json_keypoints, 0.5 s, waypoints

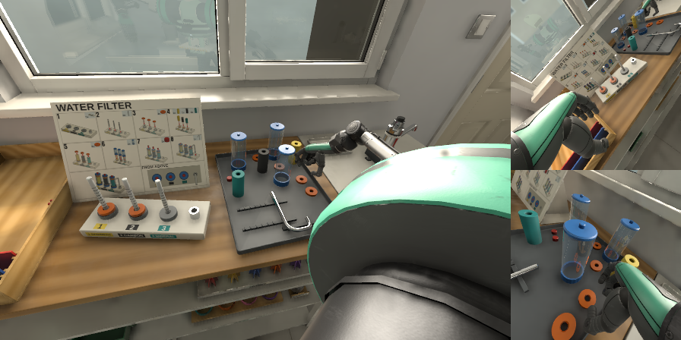R 367 -633 47, 2 30 -95, 100 -7 0, 29, tips 16 16 107, 16 77 108, 6 43 74, -10 40 66, -22 39 59. L 496 154 262, -1 0 -100, -58 81 0, 50, tips 15 -14 124, 21 -79 125, 4 -79 125, -12 -80 122, -27 -82 109. Base. Head -45 37. Camera 93 -62 542, 52 -57 -64, -71 -70 5
{"right": {"points": [364.6, -669.2, 161.2, 342.2, -631.7, 46.8, 390.8, -635.0, 46.6], "thumb": [16.2, 16.4, 107.1], "index": [16.0, 76.9, 107.5], "middle": [6.3, 43.4, 74.2], "ring": [-10.1, 40.0, 65.9], "little": [-21.6, 38.9, 59.4]}, "left": {"points": [497.4, 154.7, 381.7, 475.9, 182.5, 261.8, 516.5, 125.7, 261.6], "thumb": [15.0, -14.4, 124.3], "index": [21.0, -79.2, 125.2], "middle": [4.0, -79.3, 125.4], "ring": [-12.4, -80.3, 121.6], "little": [-27.2, -81.7, 109.4]}, "base": [0.0, 0.0, 0.000], "head": [-0.792, 0.643]}

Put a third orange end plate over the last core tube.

{"right": {"points": [365.8, -658.3, 116.8, 344.4, -621.8, 1.8, 393.5, -625.6, 2.0], "thumb": [16.3, 16.5, 107.1], "index": [16.1, 76.8, 107.6], "middle": [6.3, 43.4, 74.3], "ring": [-10.2, 40.6, 65.0], "little": [-21.1, 39.4, 59.0]}, "left": {"points": [497.4, 154.9, 381.5, 475.7, 182.9, 261.6, 516.5, 125.7, 261.5], "thumb": [15.2, -14.1, 124.3], "index": [21.0, -79.1, 125.2], "middle": [4.1, -79.8, 125.1], "little": [-27.5, -82.2, 109.2]}, "base": [-0.1, -0.1, 0.000]}
